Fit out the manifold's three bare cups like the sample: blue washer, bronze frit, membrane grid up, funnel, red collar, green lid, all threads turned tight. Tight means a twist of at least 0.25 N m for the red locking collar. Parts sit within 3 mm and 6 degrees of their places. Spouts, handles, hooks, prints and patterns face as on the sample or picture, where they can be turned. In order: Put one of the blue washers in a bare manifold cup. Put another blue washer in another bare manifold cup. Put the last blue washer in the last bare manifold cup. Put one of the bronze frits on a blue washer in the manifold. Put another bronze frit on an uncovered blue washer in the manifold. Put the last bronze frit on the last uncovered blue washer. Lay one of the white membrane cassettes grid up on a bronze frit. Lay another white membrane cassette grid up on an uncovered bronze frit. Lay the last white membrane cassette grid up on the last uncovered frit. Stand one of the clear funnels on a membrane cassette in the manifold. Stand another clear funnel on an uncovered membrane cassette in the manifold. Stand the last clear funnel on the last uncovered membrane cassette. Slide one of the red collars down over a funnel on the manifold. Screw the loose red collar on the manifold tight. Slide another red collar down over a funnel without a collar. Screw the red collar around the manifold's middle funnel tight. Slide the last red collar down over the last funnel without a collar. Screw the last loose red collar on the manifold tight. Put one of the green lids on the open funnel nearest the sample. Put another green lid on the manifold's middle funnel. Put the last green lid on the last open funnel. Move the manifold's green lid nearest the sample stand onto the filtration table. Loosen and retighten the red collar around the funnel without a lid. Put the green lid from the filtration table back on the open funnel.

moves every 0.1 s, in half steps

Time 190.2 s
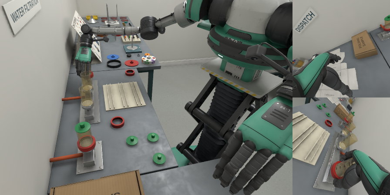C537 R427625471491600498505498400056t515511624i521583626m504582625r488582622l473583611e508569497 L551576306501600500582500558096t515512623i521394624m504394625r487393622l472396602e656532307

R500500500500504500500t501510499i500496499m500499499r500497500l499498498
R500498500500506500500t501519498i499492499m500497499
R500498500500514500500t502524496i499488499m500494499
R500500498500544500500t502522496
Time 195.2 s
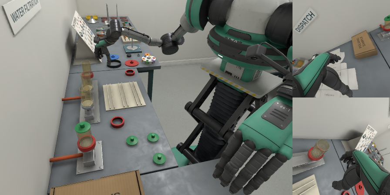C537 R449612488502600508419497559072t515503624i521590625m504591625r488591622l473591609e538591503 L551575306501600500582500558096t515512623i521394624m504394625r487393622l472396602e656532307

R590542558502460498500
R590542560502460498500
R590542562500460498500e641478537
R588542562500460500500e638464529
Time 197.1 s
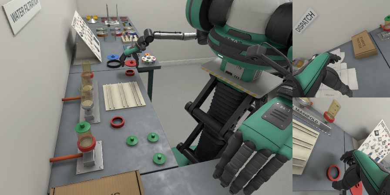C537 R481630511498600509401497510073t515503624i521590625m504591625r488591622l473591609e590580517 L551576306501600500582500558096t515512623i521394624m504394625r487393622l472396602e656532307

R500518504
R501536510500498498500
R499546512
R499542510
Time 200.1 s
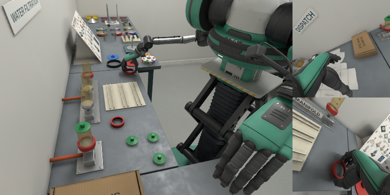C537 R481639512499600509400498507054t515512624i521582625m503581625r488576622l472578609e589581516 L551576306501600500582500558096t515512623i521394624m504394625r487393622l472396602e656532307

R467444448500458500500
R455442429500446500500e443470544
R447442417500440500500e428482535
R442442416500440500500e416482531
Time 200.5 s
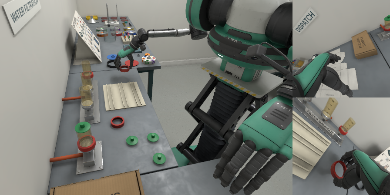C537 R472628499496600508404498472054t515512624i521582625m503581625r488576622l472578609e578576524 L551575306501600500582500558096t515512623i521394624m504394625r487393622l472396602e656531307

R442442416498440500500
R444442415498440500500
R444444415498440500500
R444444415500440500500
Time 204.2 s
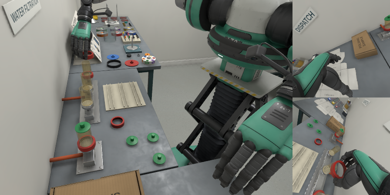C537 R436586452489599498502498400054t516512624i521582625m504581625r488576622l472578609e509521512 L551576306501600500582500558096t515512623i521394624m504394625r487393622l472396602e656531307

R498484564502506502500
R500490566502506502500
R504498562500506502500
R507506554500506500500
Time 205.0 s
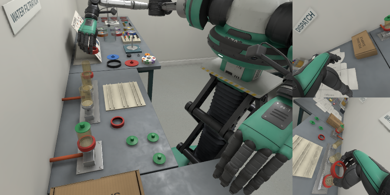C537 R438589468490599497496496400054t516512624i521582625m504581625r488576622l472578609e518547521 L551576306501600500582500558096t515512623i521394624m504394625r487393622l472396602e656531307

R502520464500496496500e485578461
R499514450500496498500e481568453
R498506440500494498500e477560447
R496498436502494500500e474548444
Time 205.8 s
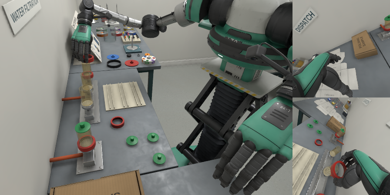C537 R437589447492600497503497400054t515512625i521582625m504581625r488576622l472578609e510568501 L551576306501600500582500558096t515512623i521394624m504394625r487393622l472396602e656531307

R501492480e491506481
R499496492
R500498498
hold
hold
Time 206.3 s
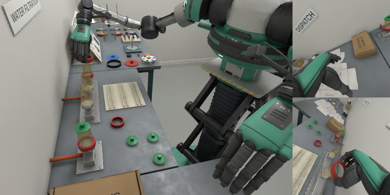C537 R437589445491600497504497400054t515512625i521582625m504581625r488576622l472578609e509568499 L551576306501600500582500558096t515512623i521394624m504394625r487393622l472396602e656531307

R500514500
R500530500502500500500
R502542500
R502542502
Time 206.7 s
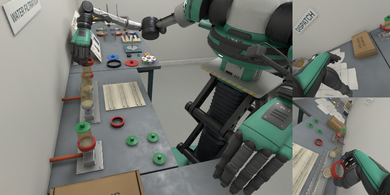C537 R437594445492600498504498400054t515512625i521582625m504581625r488576622l472578609e510570499 L551576306501600500582500558096t515512623i521394624m504394625r487393622l472396602e656531307

R500536502
R500526500
R500514500
hold
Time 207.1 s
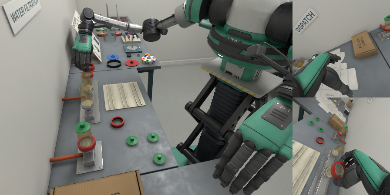C537 R437600445492600498504498400054t515512625i521582625m504581625r488576622l472578609e511572499 L551576306501600500582500558096t515512623i521394624m504394625r487393622l472396602e656531307

R500500500
hold
R500500498498500502500
R495506492493500508500
R491514485487500515500
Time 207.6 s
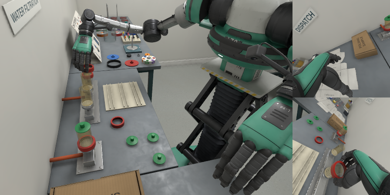C537 R437601444488599495504495400054t515512625i521582625m504581625r488576622l472578609e512573499 L551576306501600500582500558096t515512623i521394624m504394625r487393622l472396602e656531307

R491524485481498519500
R493528490479498521500
R496524496485500515500
R496514496
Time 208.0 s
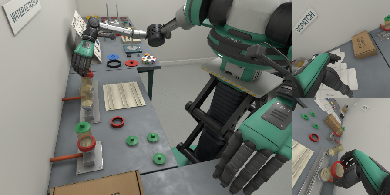C537 R435606442477596483506484401054t515512625i521582625m504581625r488576622l472578609e517579500 L551576306501600500582500558096t515512623i521394624m504394625r487393622l472396602e656531307

R496508496500500500500
R496506494504500496500
R496504494511500489500
R494504496517500483500
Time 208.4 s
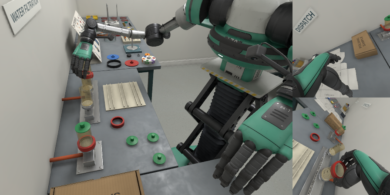C537 R434607441481598488505489401054t515512625i521582625m504581625r488576622l472578609e516578498 L551576306501600500582500558096t515512623i521394624m504394625r487393622l472396602e656531307

R494504496519500481500
R496508498519502483500
R500514498515502487500
R500524500510500493500
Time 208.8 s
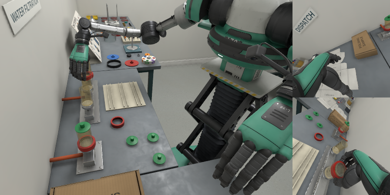C537 R434610441492600500504500400054t515512625i521582625m504581625r488576622l472578609e510574494 L551576306501600500582500558096t515512623i521394624m504394625r487393622l472396602e656531307

R502538500
R500548502
R500548502496500500500
R500542500492500503500
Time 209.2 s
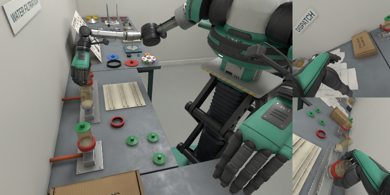C537 R434619441493600499504499400054t515512625i521582625m504581625r488576622l472578609e510576492 L551576306501600500582500558096t515512623i521394624m504394625r487393622l472396602e656531307

R502534500
R502526502
R500516500
R500512500
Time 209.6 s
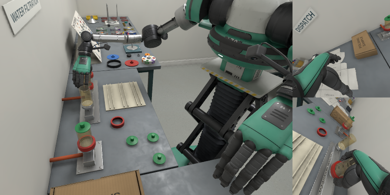C537 R434624441492600497504498400054t515512625i521582625m504581625r488576622l472578609e512578492 L551576306501600500582500558096t515512623i521394624m504394625r487393622l472396602e656531307

hold
hold
R500502498498506500500t501511499i499494500m500497500
R500502498498518500500t501514498i499492500m500496500
R500502496500554500500t501515498
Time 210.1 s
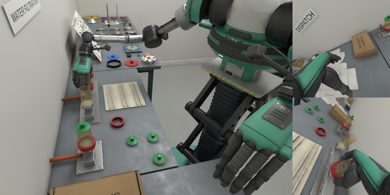C537 R434624441491600498499497400054t515512625i521581625m504581625r488576622l472578609e513578492 L551576306501600500582500558096t515512623i521394624m504394625r487393622l472396602e656531307

R500502494500590500500
R502502494500610500500
R500502494498614500500e553538513
R497502492498614500500t502515498
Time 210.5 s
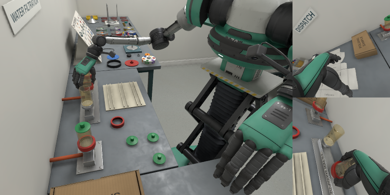C537 R434624441493600504436498423053t514512624i521581626m503581626r488576622l472578609e523584499 L551575306501600500582500558096t515512623i521394624m504394625r487393622l472396602e656531307

R497502492500616502500
R496500494500616502500
R496500494500616500500
R494500496500616500500t505515498i500494499
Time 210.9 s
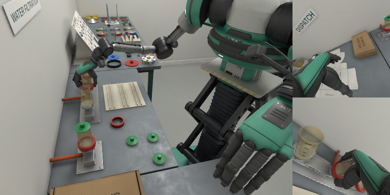C537 R434624440498600508400498492053t513512624i521581626m503581626r488576622l472578609e527593487 L551575306501600500582500558096t515512623i521394624m504394625r487393622l472396602e656532307

R494500496500616500500
R494498498500616500500
R494498498502616500500
R494498500502616500500
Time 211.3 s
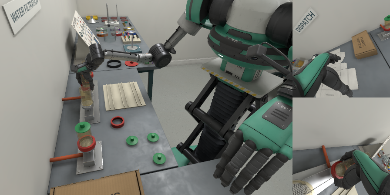C537 R434624440505600507425499566054t514512624i521581625m503581626r488576622l472578609e521593465 L551575306501600500582500558096t515512623i521394624m504394625r487393622l472396602e656532307

R494498500502608500500t504514499
R496498498502570500500
hold
R496498500500506502500
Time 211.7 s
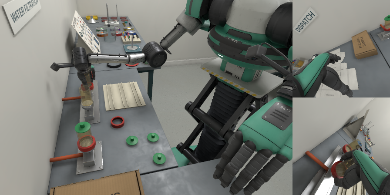C537 R434624440508600505466498594054t514513624i521582625m503582626r488576622l472578609e514585452 L551576306501600500582500558096t515512623i521394624m504394625r487393622l472396602e656532307

hold
hold
Rt503510499i499494500
R496498500500498500500t501503500i500498500m500498500
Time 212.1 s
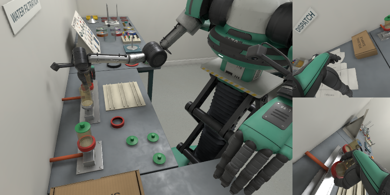C537 R434624440508600505466498594054t514513624i521582625m503582626r488576622l472578609e514585452 L551575306501600500582500558096t515512623i521394624m504394625r487393622l472396602e656532307

R496494500500494500500t500499500i500501500m500501500r500501500l500501500
R498492498500484500500t500499500i500501500m500502500r500502500l500502500
R498494498498450500500t500499500i500502500m500502500r500503500l500503500
R502498498498414500500t500498500i500503500m500502500r500503500l500503500
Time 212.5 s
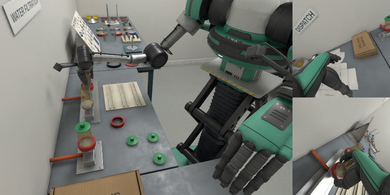C537 R433624440507600506445499584058t514511624i521584625m503584626r488578622l472580609e516588455 L551576306501600500582500558096t515512623i521394624m504394625r487393622l472396602e656531307

R506498500500394500500t500494500i500505500m500505500r500507500l500507500e549546601
R508498499500390502500t501494500i500503500m501504500r500509500l500509500
R506500500500390502500t501497500m501502499
R504500500500390500500
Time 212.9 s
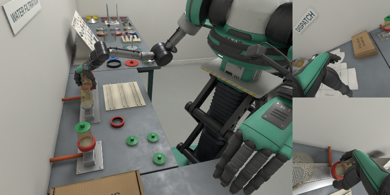C537 R434624440500600509403498523067t515506624i521587625m504588625r488587622l472590609e525595475 L551575306501600500582500558096t515512623i521394624m504394625r487393622l472396602e656532307

R504498500500390500500
R504498502498390500500
R504498504498390500500
R504498504498390500500
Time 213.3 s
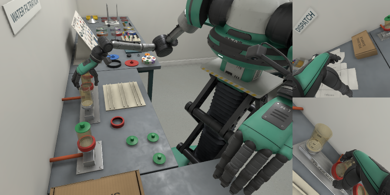C537 R435624440494600507414498448067t515506624i521587625m504587625r488587622l472590609e527591494 L551575306501600500582500558096t515512623i521394624m504394625r487393622l472396602e656532307

R502496504498392500500
R500498506498392500500
R498498506498392498500
R498498506498390498500
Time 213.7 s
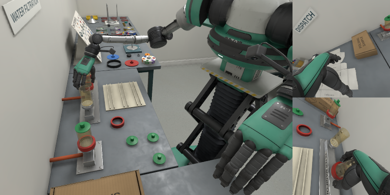C537 R435624441491600501473499404067t515506624i521587625m504588625r488587622l472590609e519581499 L551575306501600500582500558096t515512623i521394624m504394625r487393622l472396602e656532307

R496498506496390498500
R496500506496398500500
R498498502498434500500
R500498500500472500500
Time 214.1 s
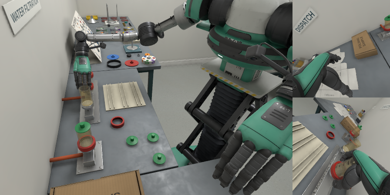C537 R434624441492600495531497405067t515506624i521587625m504588625r488587622l472590609e507573488 L551576306501600500582500558096t515512623i521394624m504394625r487393622l472396602e656532307

R502498502
hold
Rt500504500i500497500m500497500r500497500l500499500
Rt500506500i500495500m500495500r500495500l500496500
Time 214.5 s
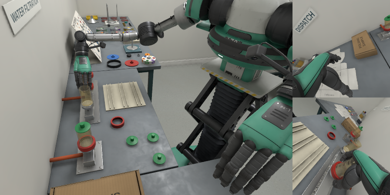C537 R435624441492600495531497405063t515508624i521586625m504586625r488586622l472588609e506573487 L551575306501600500582500558096t515512623i521394624m504394625r487393622l472396602e656532307

R498502500500502500500t500506500i500495500m500495500
Rt500505500i500495500m500495500r500495500l500496500
R500500500500504500500t500504500i500499500m500495500r500496500l500495500
R502498500500506500500t500504500i500498500m500499500r500495500l500495500
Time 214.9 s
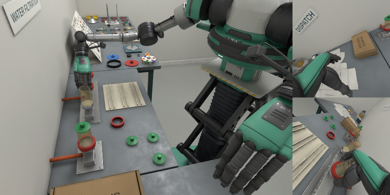C537 R434624441492600495529497404056t515511624i521582625m504582625r488580622l472582609e506573487 L551576306501600500582500558096t515512623i521394624m504394625r487393622l472396602e656532307

R500500500500516500500t501510500i500495500m500499500
R500502498500552500500t501515498i500493499m500498499
R502502496500590500500m500497499e564540562
R504502496500610500500t501515498i499491499m500495499r500498500l500498500
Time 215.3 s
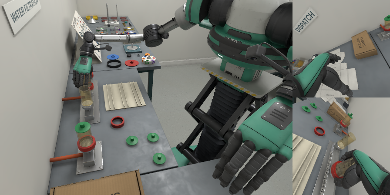C537 R435624441491600499487498401054t514513624i522582625m504582625r488577622l472580609e513578495 L551575306501600500582500558096t515512623i521394624m504394625r487393622l472396602e656532307

R502500494500616500500e567536546
R499502492500616500500t503514499
R499502492498616500500
R498502494500618502500e532548462
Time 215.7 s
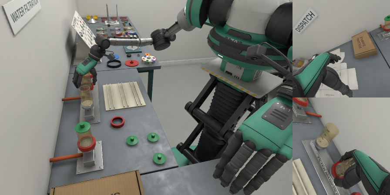C537 R434624441494600505420498441053t514513624i521581625m503582625r488576622l472578609e524585500 L551576306501600500582500558096t515512623i521394624m504394625r487393622l472396602e656532307

R498502496500618502500
R496500496500618500500
R494502498500618500500
R494500498502618500500
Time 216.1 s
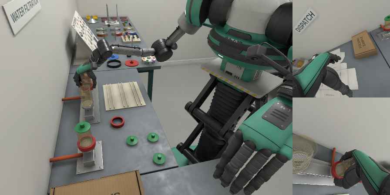C537 R434624440500600507402498518053t515513624i521581625m503581625r488576622l472578609e526593485 L551575306501600500582500558096t515512623i521394624m504394625r487393622l472396602e656532307

R494500500502618500500
R494500500502618500500
R496500500502610500500
R498500500504572500500
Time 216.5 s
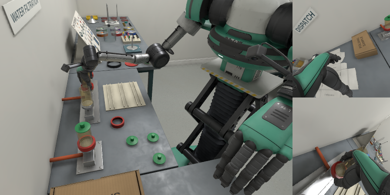C537 R433624440506600506442499581053t514513624i521581625m503581625r488576622l472578609e519591462 L551576306501600500582500558096t515512623i521394624m504394625r487393622l472396602e656532307

hold
R500498500502506500500
hold
Rt502512499i499494500m501497500
Rt500504500i500498500m500499500
R498500500500498500500t500499500i500501500m500501500r500501500l500501500
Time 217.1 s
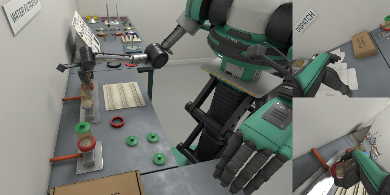C537 R433624440506600506447498585054t514513624i521582625m504582625r488576622l472578609e517589458 L551576306501600500582500558096t515512623i521394624m504394625r487393622l472396602e656532307

R498498500500494500500t500498500r500502500l500502500
R500494500500484500500t500498500i500502500m500502500r500503500l500503500
R502496500500448500500t500498500i500502500m500502500r500503500l500503500
R504498498500408500500t500495500i500505500m500505500r500507500l500507500e536528590
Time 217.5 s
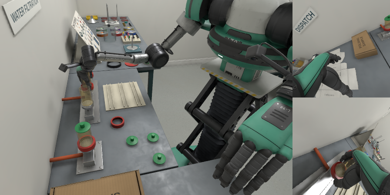C537 R433624440505600507434498575059t514510625i521584625m503584625r488578622l472581609e519591462 L551576306501600500582500558096t515512623i521394624m504394625r487393622l472396602e656532307

R506500500500388500500m500503500r500510500l501506500
R508498499500382500500t501497500r500508500l501504500
R506500500500382500500m501501500
R506500500500382500500t501500500l500501500
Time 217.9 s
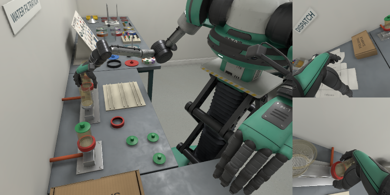C537 R434624440499600509400498505067t515506625i521587625m503587625r488588622l473587609e526594484 L551575306501600500582500558096t515512623i521394624m504394625r487393622l472396602e656532307

R504498502498384500500l500502500
R504498502498384500500
R502498504498384500500l500501500
R502498506498384500500
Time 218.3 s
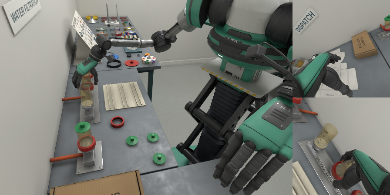C537 R435624440493600506427499431067t515506625i521588625m504588625r488588622l473589609e524585500 L551575306501600500582500558096t515512623i521394624m504394625r487393622l472396602e656532307

R498496506496384500500
R498498506496384498500
R496500506498384498500
R498502504498390500500
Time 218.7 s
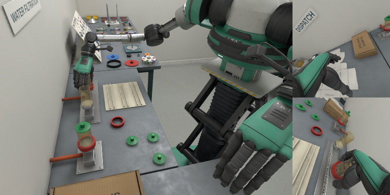C537 R435624441491600499500499400067t515506625i521588625m504588625r488588622l473590609e513577495 L551575306501600500582500558096t515512623i521394624m504394625r487393622l472396602e656532307

R498500502498428500500
hold
R502498502500496498500
hold
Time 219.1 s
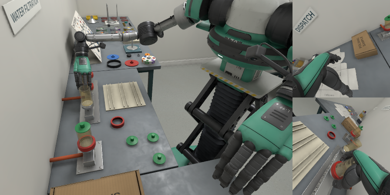C537 R435624441492600495531497405067t515506625i521588625m504588625r488588622l473590609e506573488 L551576306501600500582500558096t515512623i521394624m504394625r487393622l472396602e656532307

R500498500500500500500
Rt500502500i500497500m500497500r500498500l500498500
Rt500505500i500494500m500495500r500495500l500496500
R500500500500502500500m500495500l500496500
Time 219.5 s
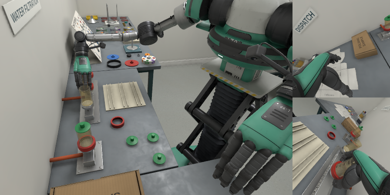C537 R434624441492600495531497405062t515508625i521585625m504585625r488586622l473587609e506573487 L551576306501600500582500558096t515512623i521394624m504394625r487393622l472396602e656532307

Rt500504500i500495500m500495500r500495500l499496500
R502500502500504500500t500504500i500496500m500495500r500495500l500495500
R500500502500506500500t500504500i499500500m499500500
R500500500500516500500t500502500i500499500m500499500r500495500l500496500
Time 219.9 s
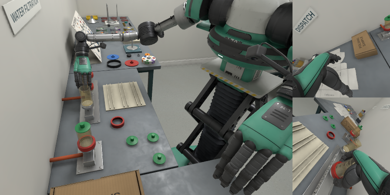C537 R435624441492600495529497404056t515511625i521581625m504582625r488580622l473581609e507573488 L551576306501600500582500558096t515512623i521394624m504394625r487393622l472396602e656532307

R500500498500552500500t501507500i500496500m500498500
R502500496500588500500t501513499i500492500m500495499
R504500496500608500500t501514498i499492499e572536565
R502500496500612500500t501514498i499491499m500494499r500498500l500498500
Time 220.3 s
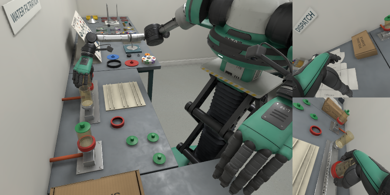C537 R435624441491600500478498403054t514513624i521581626m504582625r488576622l472579609e517578499 L551575306501600500582500558096t515512623i521394624m504394625r487393622l472396602e656532307

R500502494500612500500i500490499m500493499
R500500494500610500500t502513499i500490499e540534501
R498500494500612502500
R498502496500616502500
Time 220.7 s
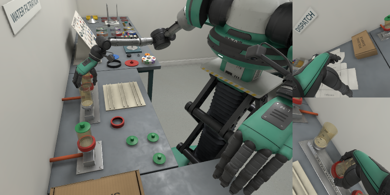C537 R434624440494600506416498446053t514513624i521581625m503582625r488575622l472577609e525585500 L551576306501600500582500558096t515512623i521394624m504394625r487393622l472396602e656532307

R496500496500618500500
R496500498500618500500
R496500498502618500500
R494500500502618500500
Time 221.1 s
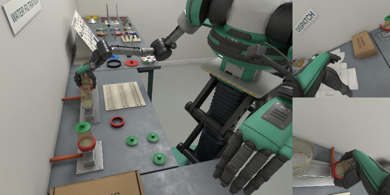C537 R434624440500600508403498524053t515512624i521580625m503581625r488575622l472577609e524593482 L551576306501600500582500558096t515512623i521394624m504394625r487393622l472396602e656532307

R494500500502618498500
R496500500502614498500
R498498498502580500500t503515498i499493499m501496499
R500498498502536500500
